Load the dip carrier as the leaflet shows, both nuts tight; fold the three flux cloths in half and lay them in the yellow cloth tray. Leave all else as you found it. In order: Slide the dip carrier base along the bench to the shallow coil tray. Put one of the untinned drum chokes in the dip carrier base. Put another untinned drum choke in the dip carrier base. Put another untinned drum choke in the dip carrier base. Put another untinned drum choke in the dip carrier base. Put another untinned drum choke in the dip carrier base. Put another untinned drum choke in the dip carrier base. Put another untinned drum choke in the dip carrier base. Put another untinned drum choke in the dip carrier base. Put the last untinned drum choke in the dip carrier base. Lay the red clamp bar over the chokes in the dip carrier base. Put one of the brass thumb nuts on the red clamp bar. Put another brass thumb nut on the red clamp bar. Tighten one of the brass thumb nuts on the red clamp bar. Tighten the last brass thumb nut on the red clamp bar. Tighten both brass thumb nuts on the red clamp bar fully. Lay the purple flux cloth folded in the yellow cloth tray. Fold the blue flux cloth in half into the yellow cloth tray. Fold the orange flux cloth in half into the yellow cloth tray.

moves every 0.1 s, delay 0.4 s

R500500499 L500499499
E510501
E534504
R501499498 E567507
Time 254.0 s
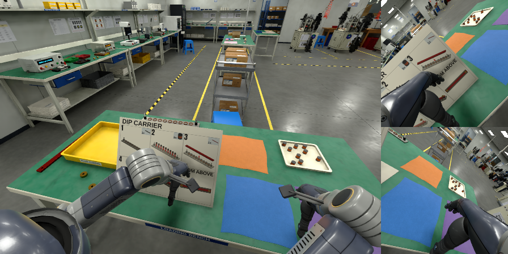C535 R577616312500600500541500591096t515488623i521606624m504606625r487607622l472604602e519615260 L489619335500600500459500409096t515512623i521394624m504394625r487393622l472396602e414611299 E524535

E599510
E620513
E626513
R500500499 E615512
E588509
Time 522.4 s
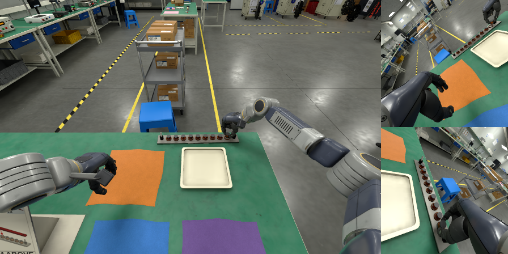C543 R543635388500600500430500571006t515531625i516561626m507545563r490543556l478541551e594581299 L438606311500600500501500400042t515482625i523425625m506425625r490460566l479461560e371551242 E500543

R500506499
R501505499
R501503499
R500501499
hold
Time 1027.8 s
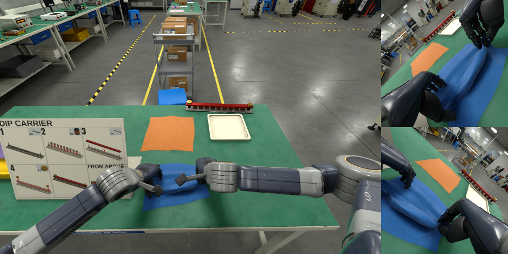C543 R509639331497600500484500599000t515538623i523550625m504553624r487547622l473549609e594583299 L464646329504600499472500404076t515498626i521409627m504405626r487409623l471408608e393610257 E500543

Lt500493502m500495500
Lt500494501
L500502500i500501500m499495500
Lm499495500
Lt500498501
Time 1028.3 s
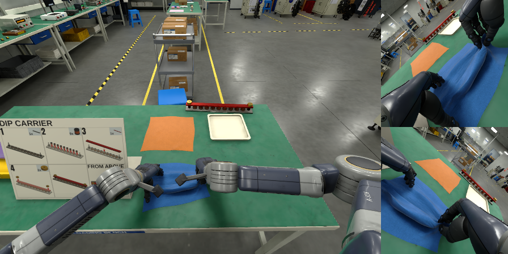C543 R509639331497600500484500599000t515538623i523550625m504553624r487547622l473549609e594583299 L464647329504600500472501404093t515509623i521400625m504403625r487401622l472401605e393610256 E500543

L500501500
Lm499494500
L500502500t500498500
hold
L500501500
Lt500497500
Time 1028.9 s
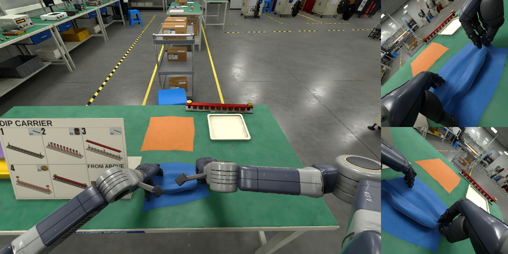C543 R509639331497600500484500599000t515538623i523550625m504553624r487547622l473549609e594583299 L464647329504600500472501404089t515506625i521401625m504401625r487401622l472401605e393610256 E500543

hold
L500502500m500497500
hold
Lt500500501
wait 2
Lm500498501
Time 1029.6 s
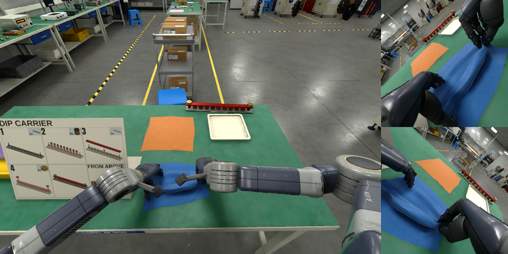C543 R509639331497600500484500599000t515538623i523550625m504553624r487547622l473549609e594583299 L464647329504600500472501404088t515504624i521401625m504401625r487401622l472401605e393610256 E500543

Lt500501499
Lt500499500i500502500m500501500r500505500l500504502
L500499500t500495501i500504501m500502500
L501494500t500493501i500504501m500503500r500505500
L501490500t500496500
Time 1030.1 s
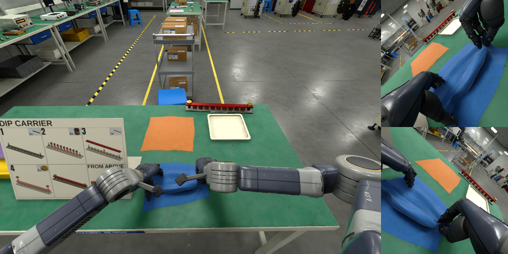C543 R509639331497600500484500599000t515538623i523550625m504553624r487547622l473549609e594583299 L464647329504600500472501404087t515503625i521401625m504401625r487401622l472401605e393610256 E500543

L501488499t500505499i500497499m500499500r500495500l500496498
L501487499
L501487499
L500490499
hold
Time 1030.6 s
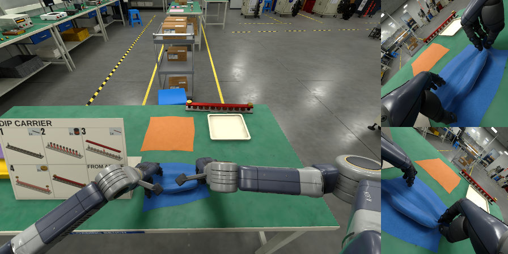C543 R509639331497600499484500599000t515538623i523550625m504553624r487547622l473549609e594583299 L464644329504600499472500404079t515498625i521406626m504403625r487407622l472405607e393610257 E500543

hold
hold
Lt500493500i500509500m500508500r500507500l500508503
Lt500489500i500513500m500512500r500511500l500512503
L500500500500500501500i500512500m500512500r500511500l500513502
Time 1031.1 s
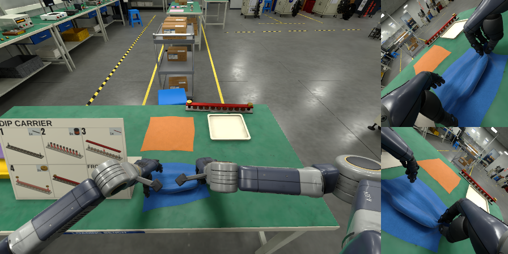C543 R509639331497600499484500599000t515538623i523550625m504553624r487547622l473549609e594583299 L464639329504600499472500404088t515505625i521402625m504401625r487401622l472404606e393609259 E500543

Lt500491499i500512500m500512500r500511500l500509500
L500499499t500491500i500512500m500512500r500511500
Lt500490500i500512500m500512500r500512500l500507499
Lt500489500i500512500m500512500r500512500l500509499
Lt500490500i500512500m500512500r500513500l500510500
Lt500490500i500505500m500511500r500512500l500505500
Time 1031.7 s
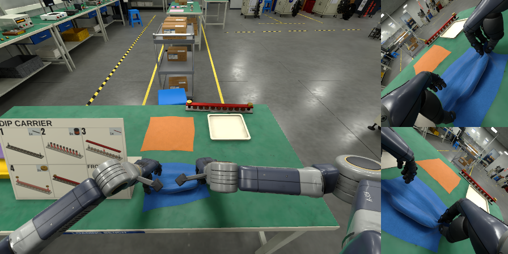C543 R509639331497600499484500599000t515538623i523550625m504553624r487547622l473549609e594583299 L464639329503600499472500404058t515491624i521419625m504417626r487416622l473421610e393608260 E500543

Lt500489500i500505500m500506500r500506500l500505500
Lt500498499m500501499r500504499l500504500
Lt500493498i500507499m500503499
Lt500499500i500501500m500501500r500501500
Lt500493499i500503499m500502500
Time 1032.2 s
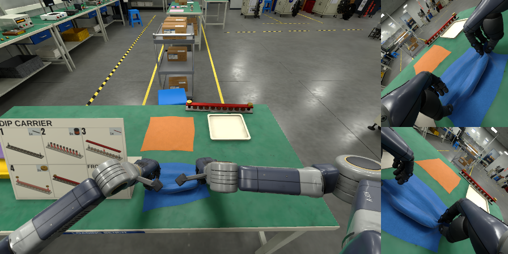C543 R509639331497600499484500599000t515538623i523550625m504553624r487547622l473549609e594583299 L464639329503600499472500404026t515476625i521435625m504436626r487435622l473431609e393608260 E500543

Lt501488497i500504498m500503499
Lt500500501i501500500m500501500
Lt500498500i500501500m500501500
Lt499505502i500496502m500498501
hold
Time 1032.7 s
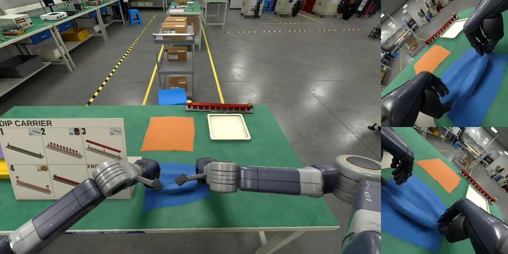C543 R509639331497600499484500599000t515538623i523550625m504553624r487547622l473549609e594583299 L464639329503600499472500404014t515468624i521440625m504438625r487437622l472435609e393608260 E500543

hold
Li500499500
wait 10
L500499500
hold
hold
hold
hold
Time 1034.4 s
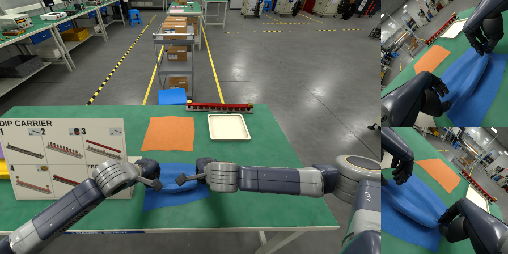C543 R509639331497600499484500599000t515538623i523550625m504553624r487547622l473549609e594583299 L464639329503600499472500404015t515468624i521438626m504438625r487437622l472435609e393608260 E500543

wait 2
L500501499
L500503499
L500505499
L500506498
L500508498
L501509499
L501509499
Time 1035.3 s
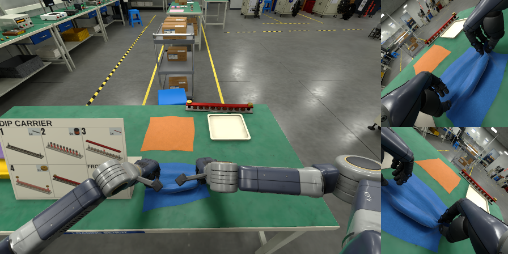C543 R509639331497600499484500599000t515538623i523550625m504553624r487547622l473549609e594583299 L464640329503600499472500404015t515468624i521438626m504438625r487437622l472435609e393609260 E500543

L500507499
L500505499
L500504499
hold
hold
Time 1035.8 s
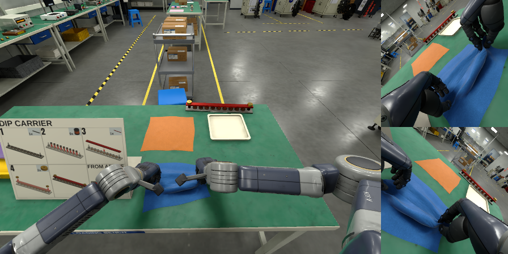C543 R509639331497600499484500599000t515538623i523550625m504553624r487547622l473549609e594583299 L464645329503600499472500404015t515468624i521438626m504438625r487437622l472435609e393610257 E500543

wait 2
Lt500495500i500506500m500505500r500506500l500505500
hold
Lt500495500i500506500m500506500r500506500l500506500
Lt500495500i500506500m500506500r500506500l500506500
Lt500496500i500506500m500506500r500506500l500506500
Lt500495500i500507499m500506499r500506500l500506500
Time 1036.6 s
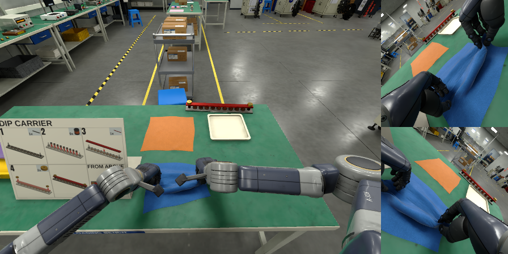C543 R509639331497600499484500599000t515538623i523550625m504553624r487547622l473549609e594583299 L464646329503600499472500404014t515467624i521439626m504439626r487438622l472436609e394611256 E500543

Lt500494500i500508498m500507499r500506499l500506500
Lt500492499i500506498m500506499l501505500
Lt500492497m500502499
Lt501484495i499509497m500504498r500501500
Lt502477491i498512495m501506496
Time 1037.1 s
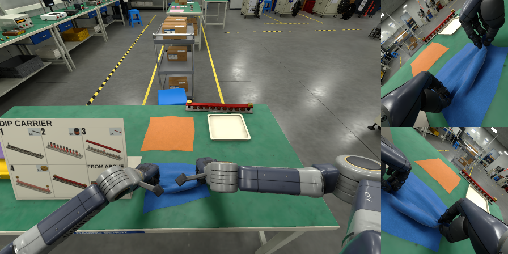C543 R509639331497600499484500599000t515538623i523550625m504553624r487547622l473549609e594583299 L464646329503600499472500404000t515462625i521447626m504448626r487448622l472446610e394610257 E500543

Lt502476491i498512495m501506497
hold
hold
hold
hold
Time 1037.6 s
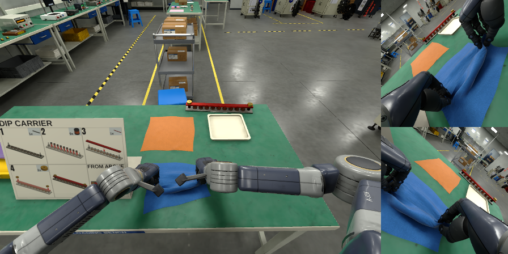C543 R509639331497600499484500599000t515538623i523550625m504553624r487547622l473549609e594583299 L464646329503600499472500404000t515462626i522449626m504450626r487453621l473451610e394610257 E500543

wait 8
R501498499 L500498499
R501497499 L500495499
R501496499e501494502 L501492499
R501496498500499500500e501495501 L501490498
R501495497e502497500 L501487498
R501494496 L500485497
R502494496 L500485497
R503495496 L500485497e497494507
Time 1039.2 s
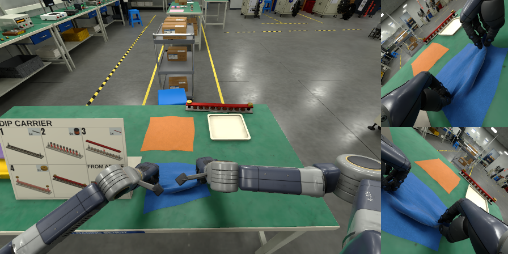C543 R509638331497600500484500599000t514538623i523550625m504553624r487547622l473549609e594582299 L464644329503600499472500404000t515461625i522449626m504450626r487453621l473451610e393610257 E500543

R503495496 L500485497e497493507
R502495496 L500485497e498494507
R502495496 L501487497e499496507
R502496497 L501489497e499497506
R502497498 L500491497e499498504
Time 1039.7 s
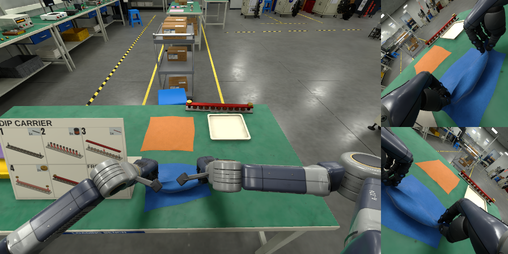C543 R510636330497600499483500599000t514538623i523550625m504553624r487547622l473549609e595581299 L464637328503600499472500404000t515461625i522449626m504450626r487453621l473451610e392608260 E500543

R501498498 L500494499e499498503
R501498498 L500497499
hold
hold
hold
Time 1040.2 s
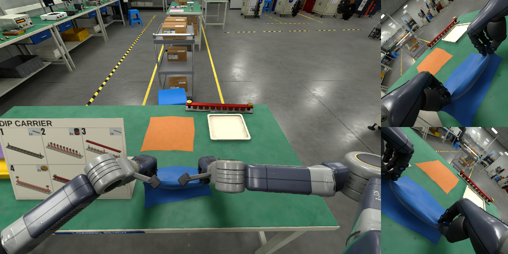C543 R511634328496600499483500599000t514539623i523550625m504553624r487547622l473549609e596580298 L464630327503600499472500404000t515461625i522449626m504450626r487453621l473451610e391606263 E500543

R500497498 L500497498500500499500
R500494497500501500500 L500494497
R501491496 L500490496
R501488494501501500500 L500487495
R502485493501501500500 L500484493501500499500
R501482492501501500500 L500481492501501499500
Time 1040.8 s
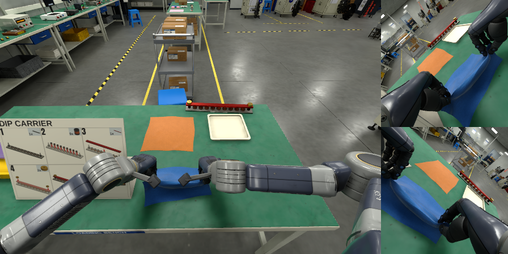C543 R511633328497600499483500599000t514539623i524550625m504553624r487547622l473549609e596579298 L464629326504600499472500404000t515461625i522449626m504450626r487453621l473451610e391606263 E500543

R501481492501502500500e497490505 L500480492500501499500
R501481491501502500500 L500480492500501499500
R501482490501502500500 L499481491501501499500
R501482490501503499500 L499481489e495492504
R501482489502503499500 L499481489501500499500e495491504
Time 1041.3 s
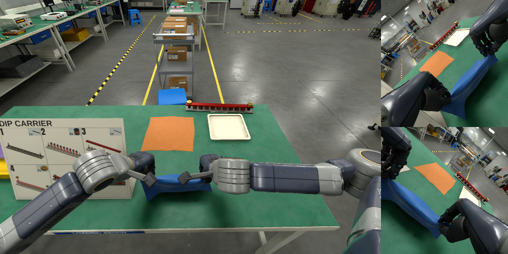C543 R511626325496600501485499599000t514539623i524550625m504554624r487547622l473549609e596578299 L464622324505600500471501404000t515461625i522449626m504450626r487453621l473451610e390604265 E500543

R500482489502502499500m500498500 L499482489501501498500e496493502
R501483488501502499500 L499482488501501498500e496494501
R501484488501502499500 L499483488501500499500
R501486489502503500500e491489507 L499485489501500499500
R500489490e493485506 L499488490501500499500
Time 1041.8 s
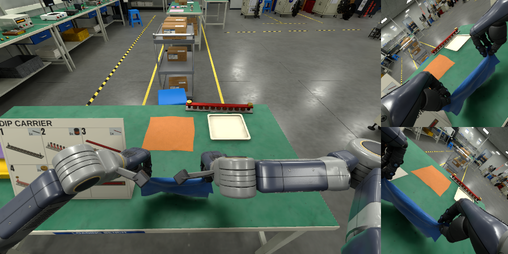C543 R512616320497600504490496599000t514539623i524550625m504554624r487547622l473549609e594573302 L464611319507600501470503405000t515461625i522449626m504450626r487453621l473451610e388600267 E500543

R500492493501502500500e494485505 L498491492501500499500
R500494494e496487504 L499494495
L500497497
hold
hold
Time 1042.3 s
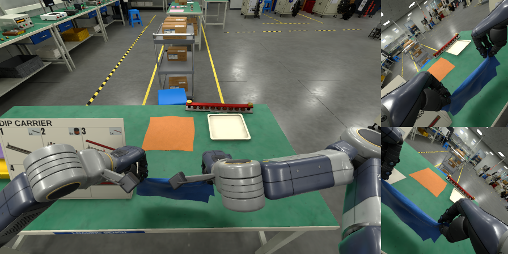C543 R511607315497600507494493600000t514539623i524550625m504553624r487547622l473549609e589567306 L463603313510599504470506405000t515460625i522448626m504450626r487453621l473451610e387597269 E500543

R501500499
hold
hold
hold
hold
